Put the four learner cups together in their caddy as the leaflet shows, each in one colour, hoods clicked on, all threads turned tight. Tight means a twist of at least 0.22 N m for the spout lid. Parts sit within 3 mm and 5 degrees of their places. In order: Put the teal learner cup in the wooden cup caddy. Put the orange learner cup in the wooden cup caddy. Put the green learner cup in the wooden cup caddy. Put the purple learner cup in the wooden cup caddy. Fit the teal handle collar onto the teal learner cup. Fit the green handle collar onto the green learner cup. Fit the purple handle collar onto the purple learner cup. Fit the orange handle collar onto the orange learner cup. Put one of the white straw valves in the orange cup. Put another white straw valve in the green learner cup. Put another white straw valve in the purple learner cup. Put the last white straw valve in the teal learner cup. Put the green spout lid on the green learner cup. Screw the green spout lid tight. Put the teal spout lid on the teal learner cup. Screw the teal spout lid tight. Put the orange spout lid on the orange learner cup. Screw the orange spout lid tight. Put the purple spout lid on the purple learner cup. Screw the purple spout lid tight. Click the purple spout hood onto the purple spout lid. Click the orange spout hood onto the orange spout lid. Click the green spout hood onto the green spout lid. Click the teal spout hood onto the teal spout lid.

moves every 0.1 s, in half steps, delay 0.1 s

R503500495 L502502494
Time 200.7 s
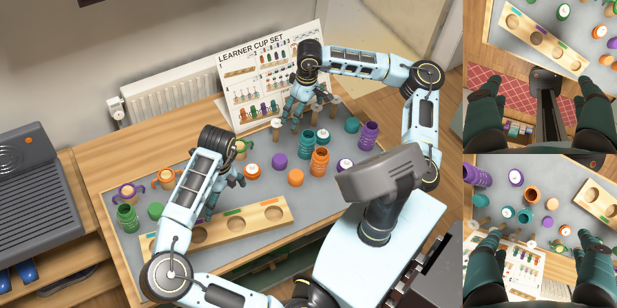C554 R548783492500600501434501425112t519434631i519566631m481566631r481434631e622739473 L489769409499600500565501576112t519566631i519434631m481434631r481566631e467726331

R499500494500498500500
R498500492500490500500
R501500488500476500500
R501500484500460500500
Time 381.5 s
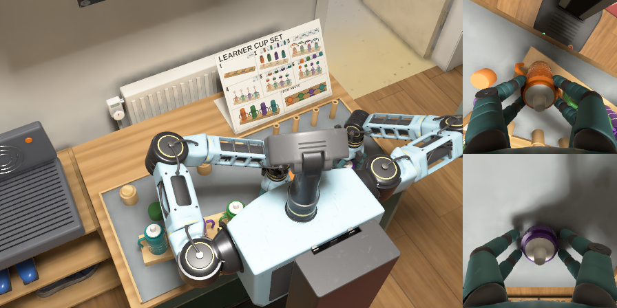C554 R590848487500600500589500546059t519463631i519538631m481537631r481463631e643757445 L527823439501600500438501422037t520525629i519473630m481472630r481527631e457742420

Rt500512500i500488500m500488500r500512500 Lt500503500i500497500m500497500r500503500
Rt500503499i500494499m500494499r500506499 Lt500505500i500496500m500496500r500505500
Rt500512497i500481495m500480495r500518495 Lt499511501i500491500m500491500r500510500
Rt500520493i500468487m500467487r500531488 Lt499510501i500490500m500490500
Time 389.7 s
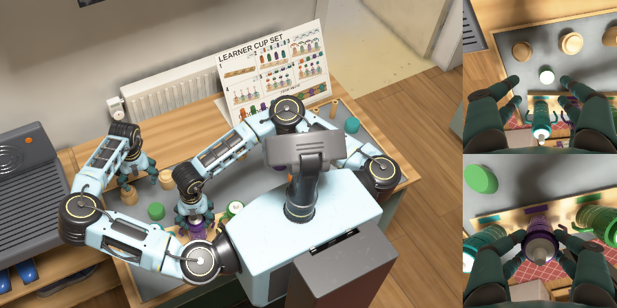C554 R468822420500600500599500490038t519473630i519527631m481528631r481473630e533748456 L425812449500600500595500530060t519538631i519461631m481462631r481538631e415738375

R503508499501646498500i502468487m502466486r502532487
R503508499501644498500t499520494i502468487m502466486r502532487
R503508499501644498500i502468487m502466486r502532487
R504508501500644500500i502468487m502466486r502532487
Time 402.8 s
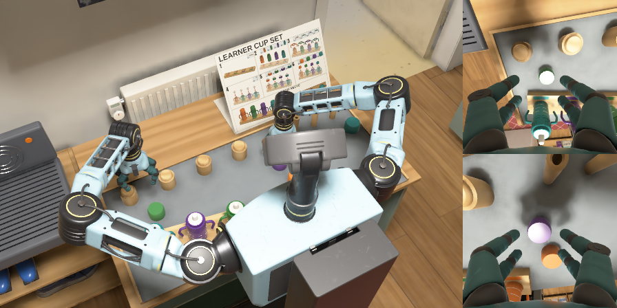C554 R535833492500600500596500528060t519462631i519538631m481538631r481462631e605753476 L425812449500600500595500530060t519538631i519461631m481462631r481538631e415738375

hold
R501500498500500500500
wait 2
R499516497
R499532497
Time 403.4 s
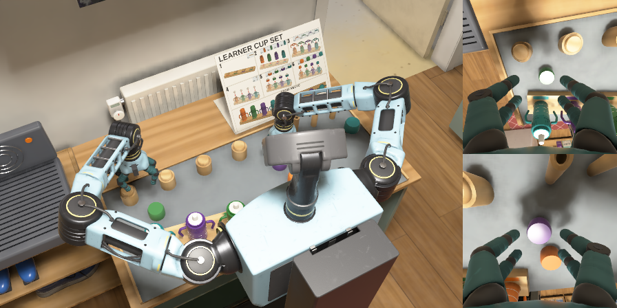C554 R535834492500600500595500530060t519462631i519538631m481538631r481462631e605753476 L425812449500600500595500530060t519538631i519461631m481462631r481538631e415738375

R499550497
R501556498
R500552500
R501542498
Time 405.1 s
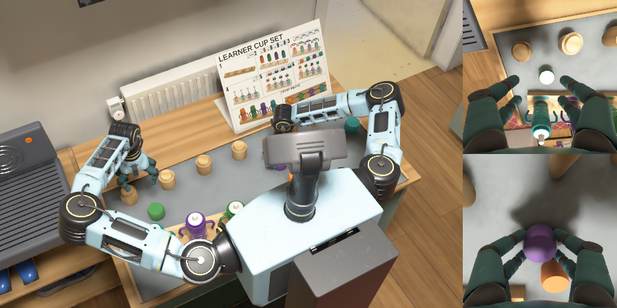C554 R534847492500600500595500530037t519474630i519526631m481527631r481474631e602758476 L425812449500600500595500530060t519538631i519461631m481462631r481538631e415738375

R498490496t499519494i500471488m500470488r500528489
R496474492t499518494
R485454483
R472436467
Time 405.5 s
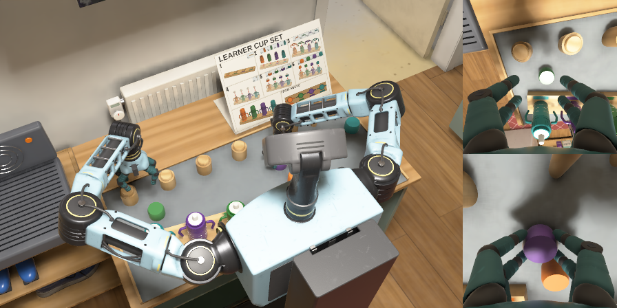C554 R534845491500600500595500530036t519474630i519527631m481527631r481475631e602758476 L425812449500600500595500530060t519538631i519461631m481462631r481538631e415738375

R455428448
R439426433t499521492i500466485m500466484r500532486e457468510 Le501502503
R430430422t499524491i500463482m500462481r500535483
R422434415t500527489i500459478m500458478r500539480
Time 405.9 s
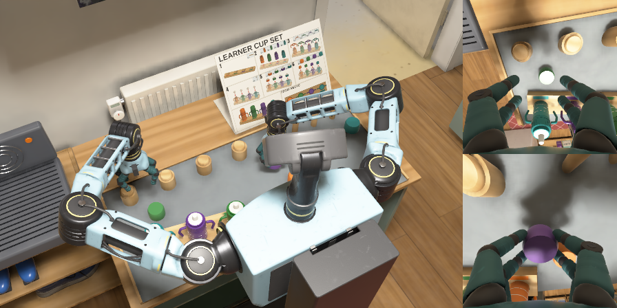C554 R527834484500600500595500530036t519474630i519527631m481527631r481475630e600754477 L425812449500600500595500530060t519538631i519461631m481462631r481538631e415738375

R420438411
R418442410m500459478
R418444410
R418444410
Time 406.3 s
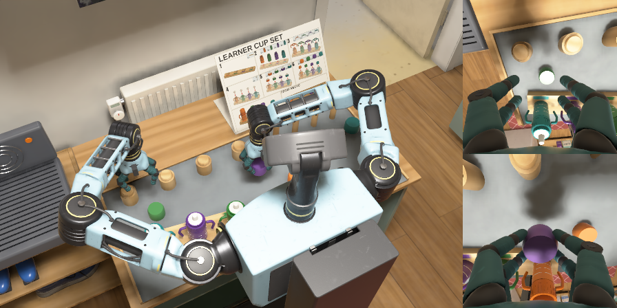C554 R512822468500600500595500530036t520475630i519526631m481527631r481475630e583748479 L425812449500600500595500530060t519538631i519461631m481462631r481538631e415738375

R418444410t499524491i500463481m500462481r500536483
R418444410t499525490i500461480m500461480r500537481e398476480
R418446410t499526490i500460479m500459479r500539480e398474473
R418446410t499521493i501467485m501466485r501532486
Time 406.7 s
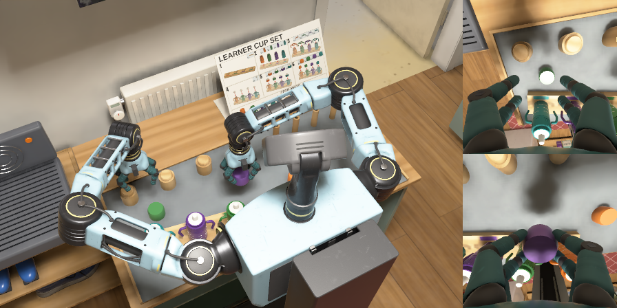C554 R499813454500600500595500530036t520474630i519526631m481527631r481475630e571745477 L424812449500600500595500530060t519538631i519461631m481462631r481538631e415738375

R418446410r501531486
R418448410t499520494i501469487m501468487r501529488
R418452410t499523492i501465484m501464483r501533485
R420460408t499525490i501461480m501461480r501537482
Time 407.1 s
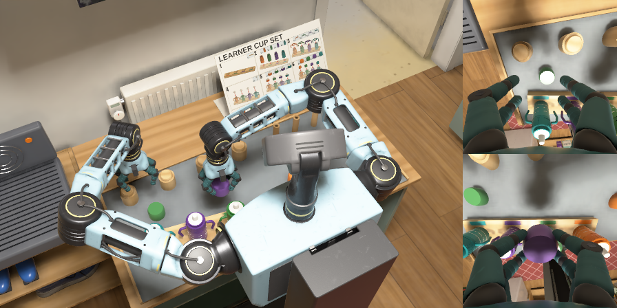C554 R485804439501600500595499530036t519474630i519526631m481527631r481474630e553741471 L424812449500600500595500530060t519538631i519461631m481462631r481538631e415738375

R427478415t499527489i501460479m501459478r501539480
R438502427i501460479m501459478r501539480
R455520448m501459478r501539480
R474532471
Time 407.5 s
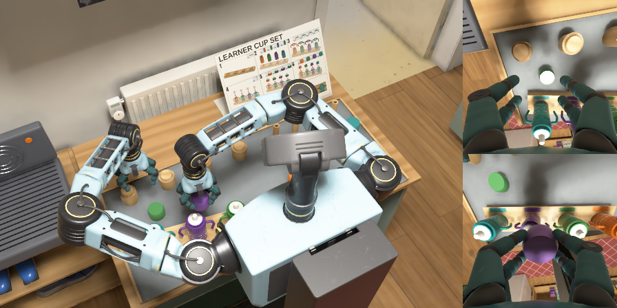C554 R471800424501600500595499530036t519474630i519526631m481527631r481475630e538740460 L424812449500600500595500530060t519538631i519461631m481462631r481538631e415738375

R489530488
hold
Rt499521493i501467485m501466484r501532486
Rt499518494i501471488m501470487r501527489
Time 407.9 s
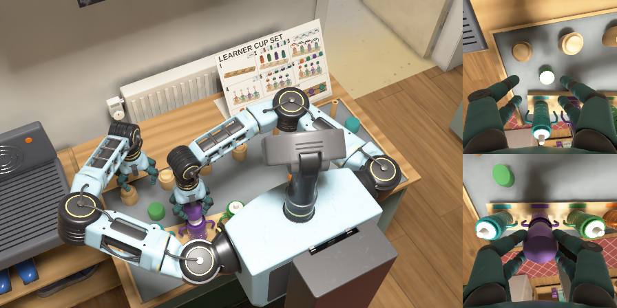C554 R467805420500600500595500530036t519474630i519526631m481527631r481475630e534742456 L424812449500600500595500530060t519538631i519461631m481462631r481538631e415738375

R503500499i501471488m501470487r501527489
Ri501471488m501470487r501528489
R503502499
R504514498
R504530498
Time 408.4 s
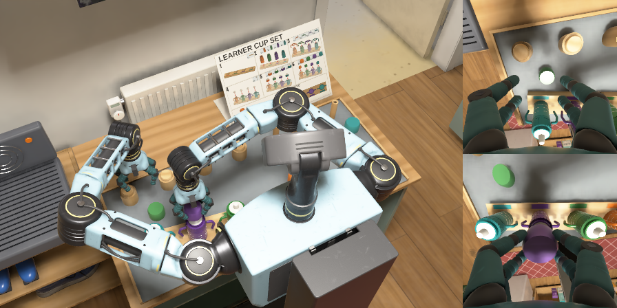C554 R467805420500600500595500530036t519474630i519526631m481527631r481474630e535743457 L424812449500600500595500530060t519538631i519461631m481462631r481538631e415738375

R504540498
R504542498
R503536499i501471488m501470488r501528489
R503532499
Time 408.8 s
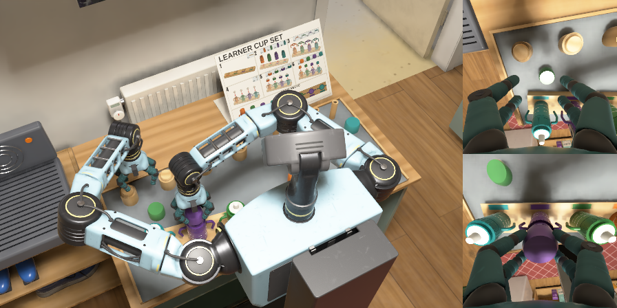C554 R467813420500600500595500530036t519474630i519526631m481527631r481474630e534746457 L424812449500600500595500530060t519538631i519461631m481462631r481538631e415738375

R503528499
R503526499
R503524499
R503524499t499520494i501469487m501468486r501530488
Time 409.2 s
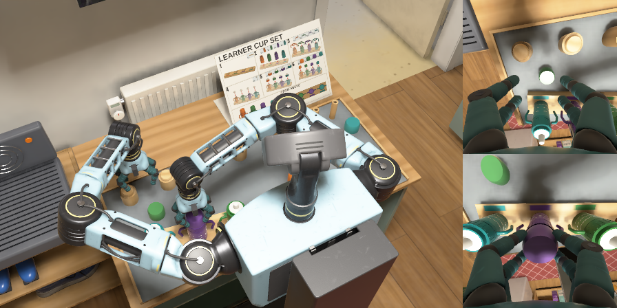C554 R468816420500600500595500530036t519474630i519526631m481527631r481474630e534748456 L425812449500600500595500530060t519538631i519461631m481462631r481538631e415738375

R503526499t500523492i500465484m500464484r500534484
R501522498t500526490i500462481m500461481r500538481
R501512498t500527489i500460479m500459479r500539479
R501502498
R501490498r500539480
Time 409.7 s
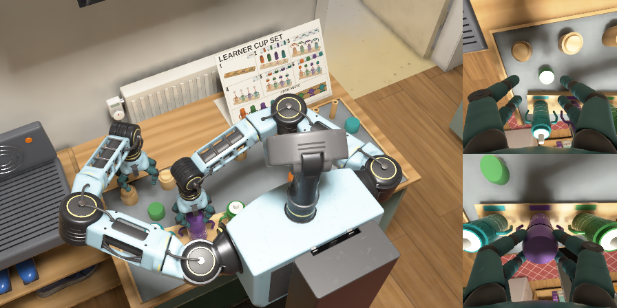C554 R468816420500600500595500530036t520474629i519526630m481527630r481475630e534748456 L425812449500600500595500530060t519538631i519461631m481462631r481538631e415738376

R503482499
R503482499
R504486498t499521493i500467486m500466486r500532486
Rt499518495i500471489m500471489r500528489
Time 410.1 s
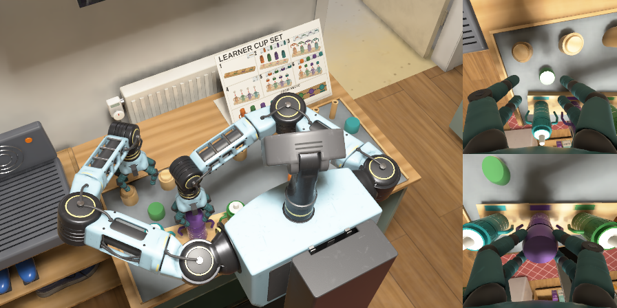C554 R468815420500600500595500530036t520475629i519526630m481527630r481475630e534747457 L424812449500600500595500530060t519538631i519461631m481462631r481538631e415738375

hold
hold
R503504499500498500500t499517495i500474490m500473490r500525490
R503510499500494500500t499514497i500478493m500478493r500521493
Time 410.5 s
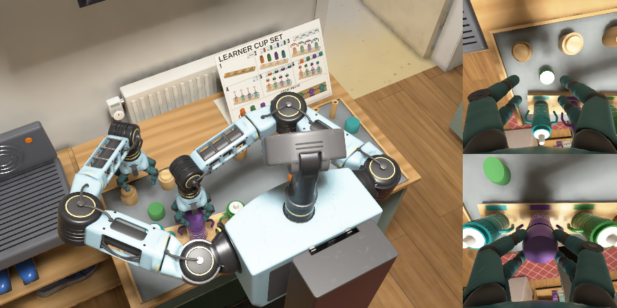C554 R468814420500600500595500530036t519474630i519526630m481527630r481474630e534747457 L424812449500600500595500530060t519538631i519461631m481462631r481538631e415738375

R503514499t499511498i500482495m500481495r500517495
R503514499t499510498i500484496m500484496r500515496
R503510499t499509498i500486496m500486496r500513496
hold
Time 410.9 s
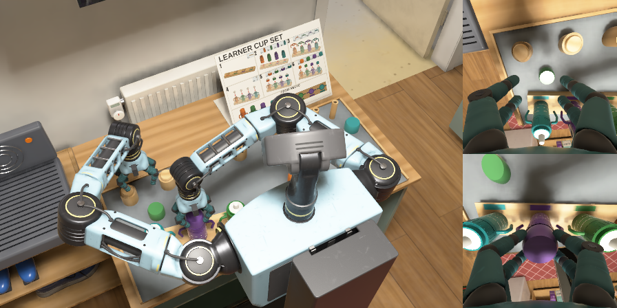C554 R468816420500600500595500533038t519473630i519527631m481527631r481474630e534748456 L424812449500600500595500530060t519538631i519461631m481462631r481538631e415738375

Ri500485496m500485496r500514496
Rt500510498i500484496m500483496r500516496
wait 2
Rt500505499i500492498m500492498r500508498
Rt499500500i500501500m500501500r500499500
Rt500498500i500502500m500502500r500498500
Rt500496500i500504500m500504500r500496500
Rt500490500i500509500m500509500r500490500
Rt500489500i500510500m500510500r500489500
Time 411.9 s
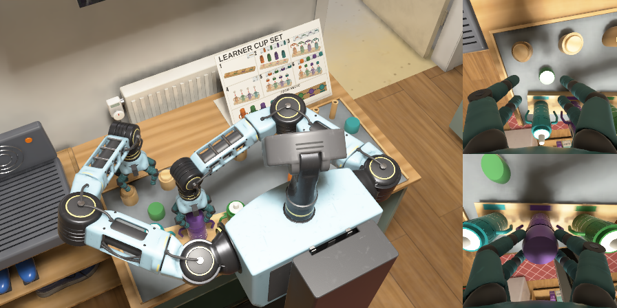C554 R468817420500600500595500533044t519470630i519530631m481531631r481471630e534748456 L424812449500600500595500530060t519538631i519461631m481462631r481538631e415738375

Rt500493500i500507500m500507500r500492500
Rm500503500
Rt500500501r500499501
hold
R503488499 L507508497
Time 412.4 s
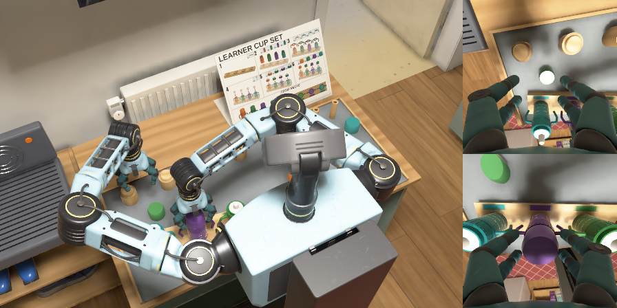C554 R468817420500600500595500533061t519462631i519538631m481538631r481462630e534748456 L424812449500600500595500530060t519538631i519461631m481462631r481538631e415738375

R503470499 L512522493
R508450503 L519544486
R518432509 L526566479
R541432525 L533578476
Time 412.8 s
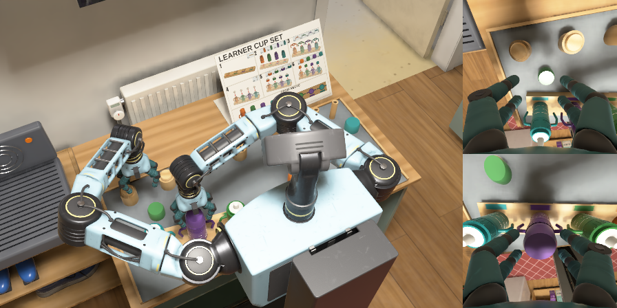C554 R468813420500600500595500533061t519462631i519538631m481538631r481462631e534746457 L426815448500600500595500530060t519538631i519461631m481462631r481538631e415739375

R568446546 L533580476
R595470563 L531570479
R610492573 L524554482
R615508577 L518534488501500498500
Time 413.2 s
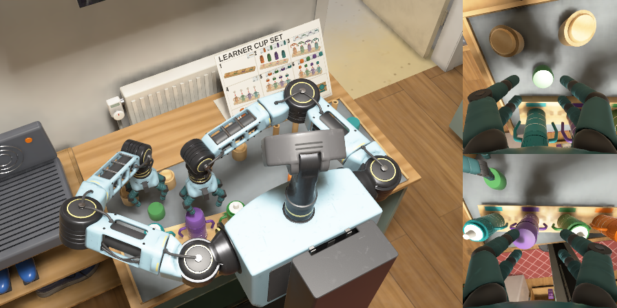C554 R477803427499600500595501532061t519462631i519538631m481538631r481462631e544741465 L431829445500600500595500530060t519538631i519461631m481462631r481538631e414744376

R618518576 L510518492
R618524576
R618526576
R618526576e629508523
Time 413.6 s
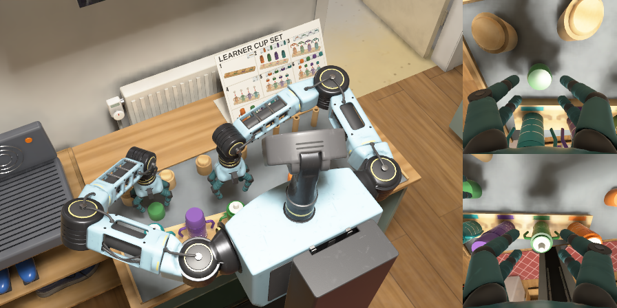C554 R496806440499600500595501532061t519462631i519538631m481538631r481462631e564741475 L433834443500600500595500530060t519538631i519461631m481462631r481538631e414746376

R616528578 Le503494507
R615528577
R616528575
R616530575
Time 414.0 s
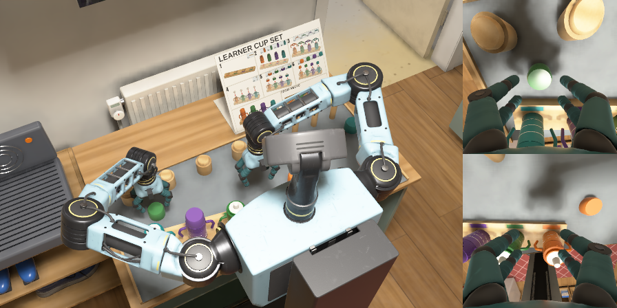C554 R518811455499600500595501533061t519462631i519538631m481538631r481462631e593744478 L433834443501600500595499530060t519538631i519461631m481462631r481538631e414745376

R616534575
R611544572
R604556567
R588568556
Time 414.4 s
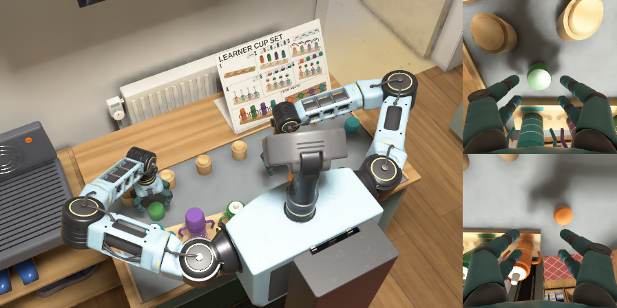C554 R537817468499600500595501532061t519462631i519538631m481538631r481462631e615749472 L433834443500600500595499530060t519538631i519461631m481462631r481538631e414745376

R563576539
R538576523
R518564509
R508544503e494506506
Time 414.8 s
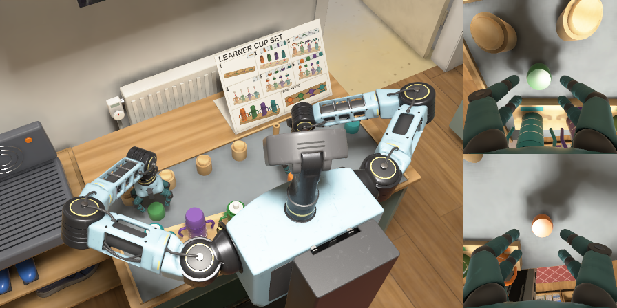C554 R547828475500600499595501532061t519462631i519538631m481538631r481462631e620753469 L433833443500600500595500530060t519538631i519461631m481462631r481538631e414745377

Re492498504
hold
hold
hold
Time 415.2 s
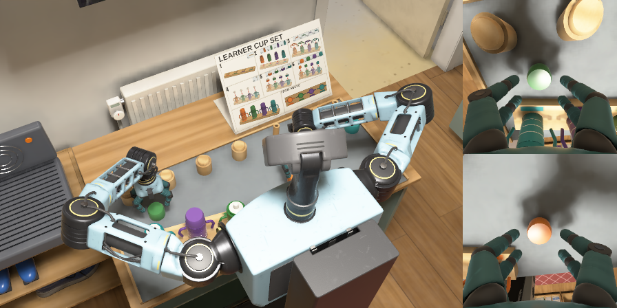C554 R547833475500600500595500532061t519462631i519538631m481538631r481462631e619753469 L433833443500600500595500530060t519538631i519461631m481462631r481538631e414745376

hold
hold
R499500497 L498500499
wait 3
R499514497 L499498497
R499532497
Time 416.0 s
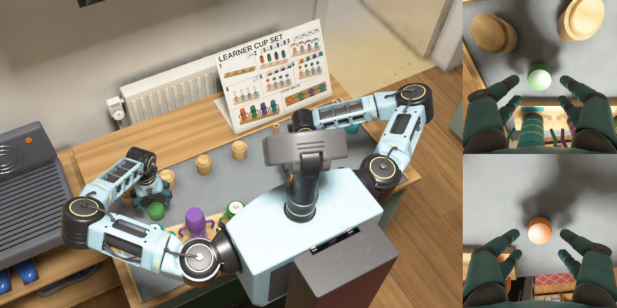C554 R547834475500600500595500533061t519462631i519538631m481538631r481462631e619753470 L432834443500600500595500530060t519538631i519461631m481462631r481538631e414745376

R501550498
R500556500
R501552498 L501500498
R501542498
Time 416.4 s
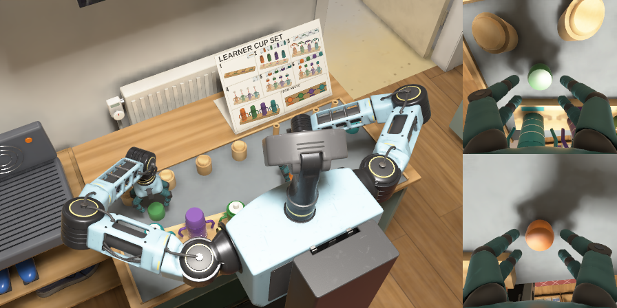C554 R547842475500600500595500533061t519462631i519538631m481538631r481462631e617757471 L432834443500600500595500530060t519538631i519461631m481462631r481538631e414745376

R501526498
hold
hold
hold
